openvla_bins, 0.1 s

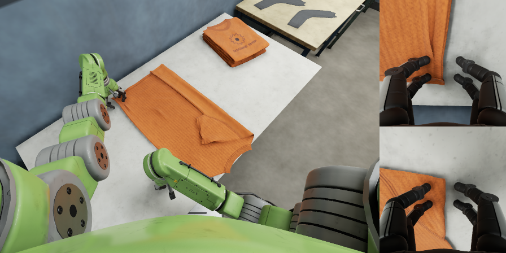R -85 220 731, 0 45 89, -93 33 -16, 40, tips 18 -28 146, 18 28 147, -18 28 146, -18 -28 147. L -384 -131 912, 0 45 89, -71 63 -31, 44, tips 19 30 146, 18 -30 147, -18 -29 146, -18 30 146. Base. Head 0 63. Camera 772, 0 -45 -89

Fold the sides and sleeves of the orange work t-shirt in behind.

128 128 128 128 128 128 70 128 132 128 128 125 128 128 126 128 128 131 128 128 128 128 128 128 128 79 128 126 128 128 132 128 128 131 129 128 125 128 128 128 128 128 128
